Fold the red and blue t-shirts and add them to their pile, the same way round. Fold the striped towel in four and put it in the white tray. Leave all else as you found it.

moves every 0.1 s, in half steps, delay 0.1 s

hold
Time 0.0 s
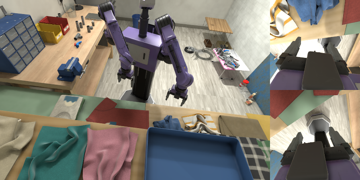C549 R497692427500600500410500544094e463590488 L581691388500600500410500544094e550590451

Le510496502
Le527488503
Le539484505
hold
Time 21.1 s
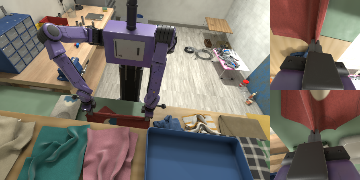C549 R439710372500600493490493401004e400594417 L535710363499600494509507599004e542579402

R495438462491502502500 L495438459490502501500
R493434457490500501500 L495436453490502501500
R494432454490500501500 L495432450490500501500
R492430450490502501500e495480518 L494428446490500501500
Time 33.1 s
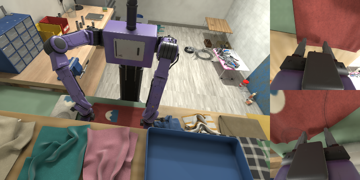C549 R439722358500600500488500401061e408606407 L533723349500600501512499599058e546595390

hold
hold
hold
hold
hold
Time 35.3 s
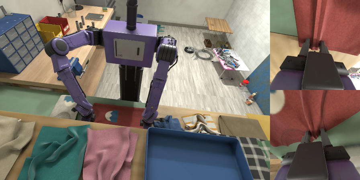C549 R440726360500600500488500401035e409608406 L534726351500600500512500599034e546598389

R500506506500500500495 L501508507500500500495
R500506508 L501506507
R501508507500500500496 L501506507501500501496
R500508508 L502506509
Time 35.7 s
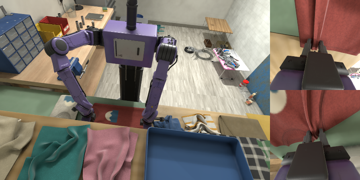C549 R440726361500600500488500401026e409608406 L534726352500600499512501599025e545597389

R501508507500500500495 L501506507501500499495
R500506508 L501506510
R500508508500500500495 L501506507501500499495
L501506510
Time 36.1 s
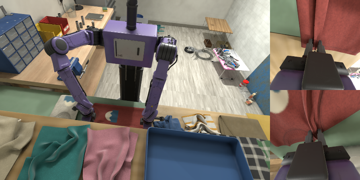C549 R440726362500600499488499401015e408607407 L534726353501600500512500599015e545596390

R500508506500500500496 L501506507501500501496
R500508508 L501506507
R500506508500500500496 L501508507500500500497
R501508510 L501506507
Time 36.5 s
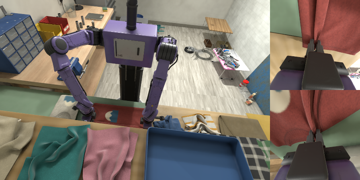C549 R440726363500600499488499401007e408607407 L534726354500600500512500599008e546596390

R501508507500500500497 L502506509501500499497
R500506508 L501506510
R500508508 L501508510
hold
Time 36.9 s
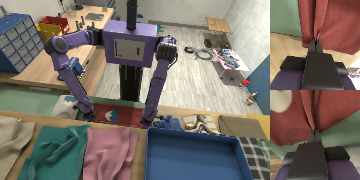C549 R440726364500600499489499401005e409606407 L534726355500600499512500599007e545596390

hold
L501506504
hold
R500506503
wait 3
R500498503504500499500 L500496503503500500500
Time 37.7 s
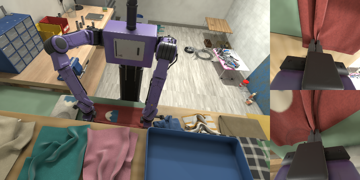C549 R440726365500600499489499401005e409605407 L534726355501600500512500599007e545595390

R498486504507500499500 L501486504506500500500
R498470507510502499500 L501470507508500500500
R499454511511502501500 L502454511510500499500
R502446517513500499500 L502446517513500499500
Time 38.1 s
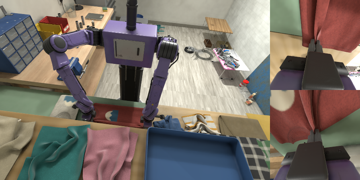C549 R440722366500600504488504401005e407604408 L534722356501600504512496599007e547592391

R503442521514500498500 L503442521513500499500
R502440526514500498500 L503440524513500499500
R503436530514500498500 L504438529514500498500
R504432537514500498500 L504436537514500498500
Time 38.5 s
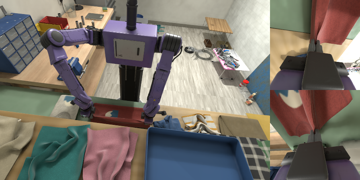C549 R440713369501599510488510401005e405600411 L535713360501600510512490599006e549587394

R506430546514500498500e480464532 L505434544514500498500
R506432551516500499500e480464534 L506434551514500498500
R507434556516500499500 L507436553514500498500
R506438557513500499500 L507440556513500499500
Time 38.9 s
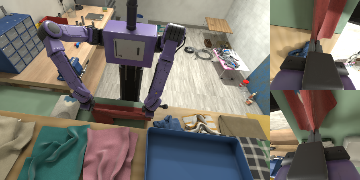C549 R441701377502598518488518402005e402593417 L535702367502598518511482598006e551578399

R509442560510500499500 L509444557510500499500
R508446563510500499500 L507448561510500499500
R508450566510500499500 L507452564510500499500
R507458564 L507460561
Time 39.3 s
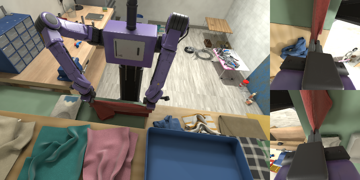C549 R442691387503597524488524404005e399586424 L537692377503597523511477597006e554570407

R507464561506500500500 L509466560e506466546
R506472557 L507474556
R506478551e486486535 L506480548
R505484541 L505486538
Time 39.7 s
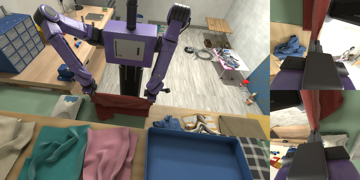C549 R444684398503597526489526404005e397580433 L538686388503597525511475596006e556563417

R503490530 L504490529
R502494517
L501498507
L501500501501500499500
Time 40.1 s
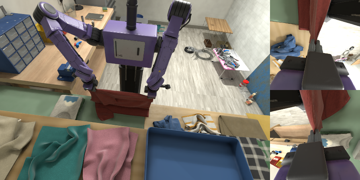C549 R444683402503596526489527404005e395579435 L538684392503597525511474596006e557561419

L500500500
hold
hold
hold
hold
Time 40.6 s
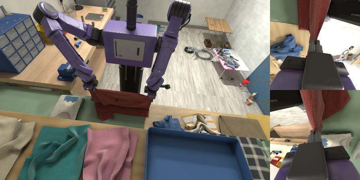C549 R444683402503596526489527404005e395579435 L538684392503597526511474596006e556561419

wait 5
R501502499 L500502500
R499508493504500499500 L499508493503500500500
R499516484507500499500 L499514484507500499500
R497526473511500498500 L497524473513500499500
R496536466514500498500 L495532464516500499500
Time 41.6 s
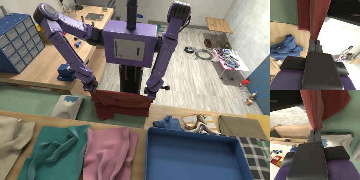C549 R444685401503596529489529405005e396580433 L538686390503596528511472595006e556562417

R495542462516500496500 L495538462517500498500
R495544459514500498500 L495540462517500498500
R496542460514500498500 L495542462517500498500
R495542462514500498500 L495542462514500498500
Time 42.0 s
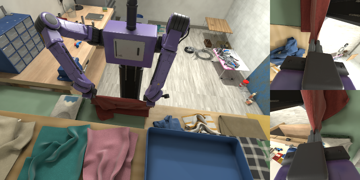C549 R443692394505592538489538408005e399586424 L537692384504592538511462592006e555570407

R495544462514500498500 L496542460513500499500
R496546460513500499500 L496544460513500499500
R496546460511500498500 L496544460513500499500
R496546460511500498500 L496546463511500498500
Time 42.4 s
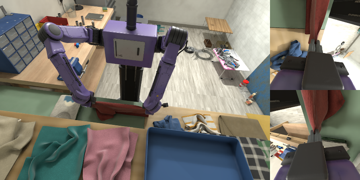C549 R443699387505589546490546412005e403594415 L537700377505589546511454588006e554581397

R495544462511500498500 L496544463511500498500
R496542463510500499500 L495542464510500499500
R496540463508500500500 L495540464510500499500
R496538463508500500500 L496538466507500499490
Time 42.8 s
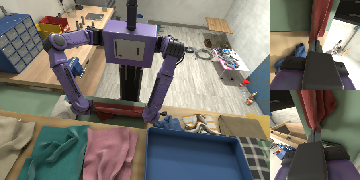C549 R442707381506585552490552415005e407603408 L536707370506585552510448585006e553592390

R495538464 L496538466506500500500
R495536464506500500500 L496536466504500499500
R496534466504500499500 L496534466504500499500
R496532466504500499500 L496532466504500499500
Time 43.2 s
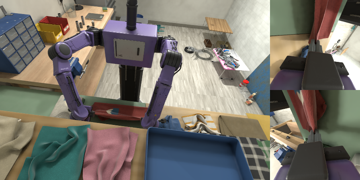C549 R441714373506583556490556418005e414614403 L535714364507583556510444582005e552606385

R496532466 L496530466
R496530466503500500500 L496528469503500500500
R496526469 L497524470
R497520473 L497522473
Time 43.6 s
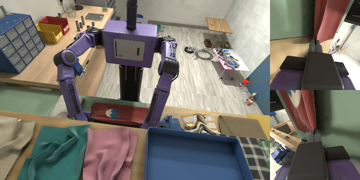C549 R440719368507582557491558419005e417621401 L534719358507582557510442581005e551613383

R497516479 L497516479
R498512483 L496512484
L499506490
hold
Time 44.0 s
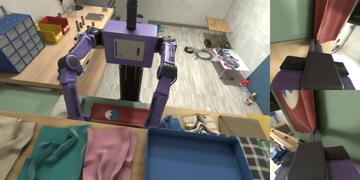C549 R440722364507582557490558419005e421627399 L534722355507582557510442581005e551621383

hold
hold
hold
R500500500500500500521 L500500500500500500521
hold
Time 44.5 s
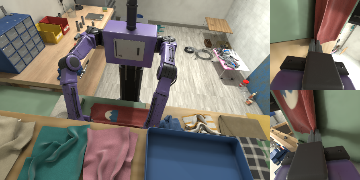C549 R440722364507582557491557419005e421627399 L534722354507582557510442581007e551621383

hold
hold
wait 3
R499492490494500500500 L499492493496500501500
R497484479490500501503 L498484483490500501503
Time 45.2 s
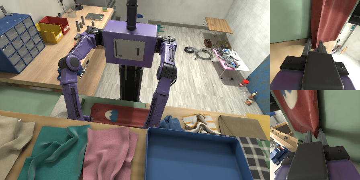C549 R440722364507582557491557419026e421627399 L534722354507582557510442581026e551621383

R494474470483500502500 L497474473483500502500
R496468469479500503500 L497468470477500502500
R496462474476500503500e473446511 L496462471476500503500
R498458483474502504507e465436518 L497458479474502504507
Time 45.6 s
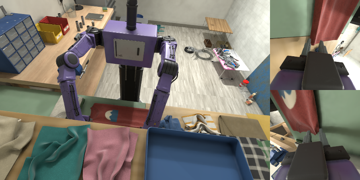C549 R439717359506587549490549413029e420623399 L533718350506587549510451587029e551616383

R501454499474512507500 L492454488474512507500
R508448515474524510506 L485450495474524510506e490414528
R513444535473532511500 L473448503473532511500
R517442552473534511506 L463446507473534511506
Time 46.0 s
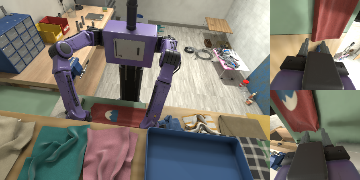C549 R440708360505595532478532408042e412606405 L531709348505595532522468592042e550599387

R521446562473534511500 L454452509472534514500
R524456565475534512503 L450462510474536513503
R526474558481538509500 L453476511481538512500
R529488549485540508500 L454488512488540511500
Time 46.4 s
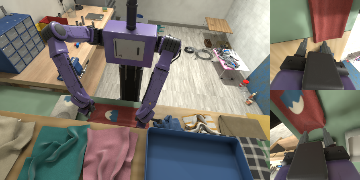C549 R443701369503599517459516410051e410592412 L524702349503598517541483590051e548589392

R532498544490542504500 L456498511494542508500
R535500541493544504503 L456502511498544507503
R538500541493546501500 L457502512500544506500
R542500540493546501500 L457500512500544506500
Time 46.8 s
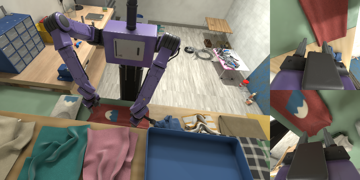C549 R449700377503600509437509423054e415582416 L516701351502599513563489577054e547587394

R546502539493544501500 L457500512500544506500
R549504536493544501503 L457502512500544506503
R555504534493544501500 L456504511500544506500
R557506532493546501500 L454506512498544507500
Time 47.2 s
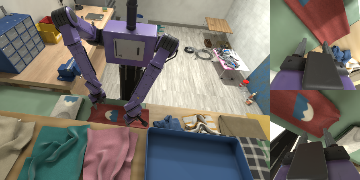C549 R457701383504600503419505442057e426575417 L509702353502599513581491558057e545588394

R559508532494546500500 L454506512498544507500
R562510530493544501503 L453508513498544507503
R567510529493544501500 L451508512500544506500
R567512526493542501500e591496514 L454510512500542506500
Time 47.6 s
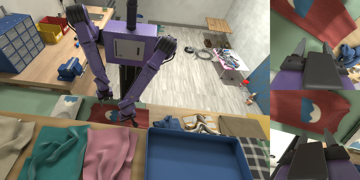C549 R467702389503600498406502466060e441572419 L501703355502599511594494534060e543591393

R549508518494530500500e548502505 L469508507500530503500
Re500506494 L484504504500516503500
Re465508486
R500502500501500499500e448512482
